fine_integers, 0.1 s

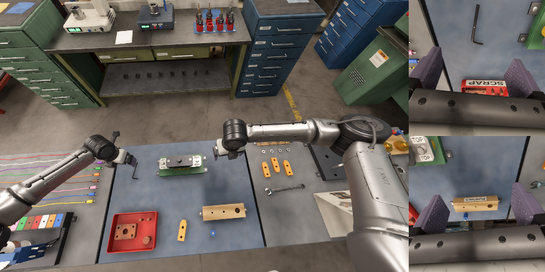R 426 -150 1100, 0 0 -100, 0 -100 0, 94. L 509 322 1013, 0 0 -100, -28 -96 0, 94. Base. Camera 223 -12 1691, 45 -9 -89, -19 -98 0
42594,-15037,110003,31404,-57,31,9387,50893,32179,101326,-31096,4454,9,9400,0,0,0

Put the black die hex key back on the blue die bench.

done
